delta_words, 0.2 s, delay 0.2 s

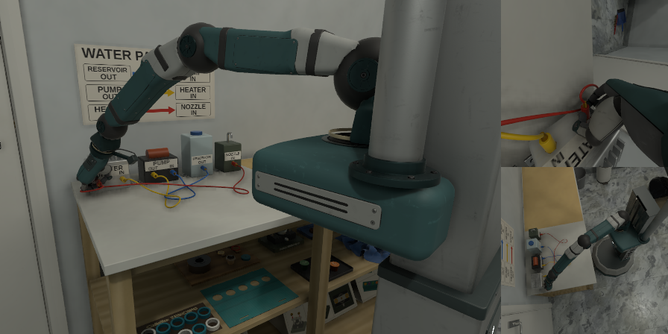R -461 310 952, -11 64 76, -73 47 -50, 1, tips 21 36 105, 18 59 109, 7 45 62. Base. Camera 338, 0 25 97, 100 -2 0

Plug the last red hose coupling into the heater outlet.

R right 0 close 1t499518490i504479486m500500499 B500500500
